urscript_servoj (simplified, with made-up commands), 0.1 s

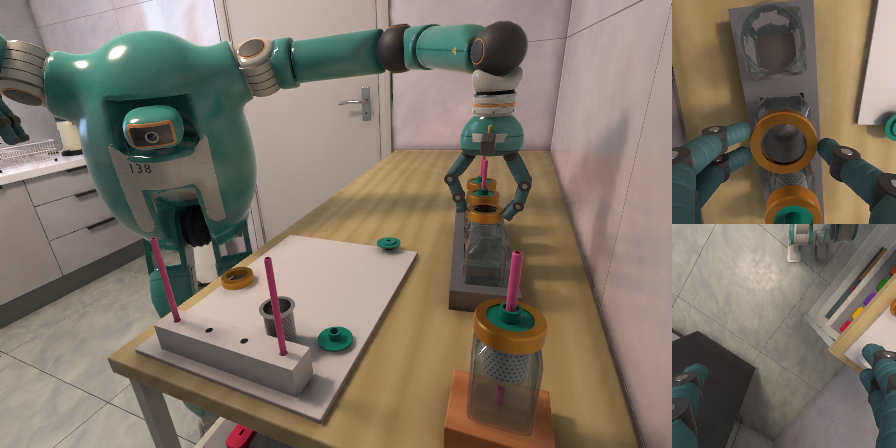R joints 133 75 -99 115 120 -84 -29, 395 -193 302, 0 0 -100, 0 100 0, 126, tips 0 -75 146, 12 74 147, -12 74 147. L joints 68 83 -59 69 -85 84 -131, 492 543 119, 0 0 -100, -68 -74 0, 56, tips 0 37 145, 12 -36 147, -12 -35 147. Torso joints 466. Base. Camera 981 178 337, -90 20 -38, 25 96 -8
right: servoj([2.3183, 1.3141, -1.7310, 2.0053, 2.0948, -1.4648, -0.5050])
right: rq_move(0)
right: set_thumb([0.000, -0.075, 0.146])
right: set_index([0.012, 0.074, 0.147])
right: set_middle([-0.012, 0.074, 0.147])
left: servoj([1.1928, 1.4555, -1.0266, 1.2036, -1.4838, 1.4746, -2.2818])
left: rq_move(143)
left: set_thumb([0.000, 0.037, 0.145])
left: set_index([0.012, -0.036, 0.147])
left: set_middle([-0.012, -0.035, 0.147])
set_torso([0.466])
set_base([0.000, 0.000, 0.0000])

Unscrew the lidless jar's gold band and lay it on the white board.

right: servoj([2.3143, 1.3120, -1.7328, 2.0041, 2.0938, -1.4623, -0.5062])
left: servoj([1.2219, 1.4622, -1.0736, 1.2029, -1.4637, 1.4630, -1.9506])
left: rq_move(136)
left: set_thumb([0.000, 0.039, 0.145])
left: set_index([0.012, -0.037, 0.147])
left: set_middle([-0.012, -0.037, 0.147])
